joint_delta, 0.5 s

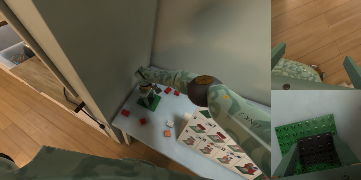R joints 80 -11 -117 41 -117 94 139, 496 -24 779, -11 -28 -95, -93 36 0, 63. L joints -38 2 -1 74 -10 -52 -21, -59 315 513, -20 30 -93, 84 55 0, 110. Torso joints 335. Base. Camera 139 12 1361, 58 10 -81, 16 -99 0

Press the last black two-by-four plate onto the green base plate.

R484490497469500491483490 B500500500
